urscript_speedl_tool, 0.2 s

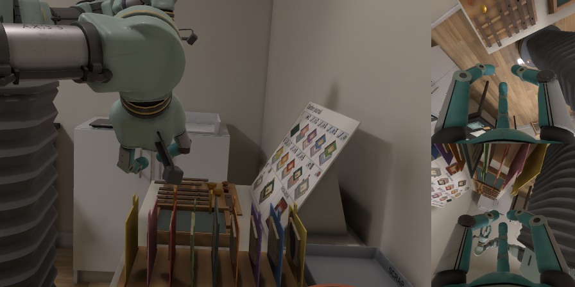R -87 142 666, -6 60 79, -100 -9 0, 17, tips 0 -17 146, 14 8 146, -14 8 146. L -143 72 1240, 0 100 0, 11 0 -99, 34, tips 0 25 146, 22 -13 146, -22 -13 146. Base. Camera 1168, 1 18 98, 100 -6 0

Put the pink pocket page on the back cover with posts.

speedl(in_tool([0.037, -0.005, -0.032, 0.12, -0.02, -0.27]), a=5) # right
rq_move(224) # right
set_thumb([0.000, 0.000, 0.000]) # right
set_index([0.000, 0.000, 0.000]) # right
set_middle([0.000, 0.000, 0.000]) # right
speedl(in_tool([0.000, 0.002, 0.000, 0.00, 0.00, 0.00]), a=5) # left
rq_move(193) # left
set_thumb([0.000, 0.000, 0.000]) # left
set_index([0.000, 0.000, 0.000]) # left
set_middle([0.000, 0.000, 0.000]) # left
set_base([0.000, 0.000, 0.00])
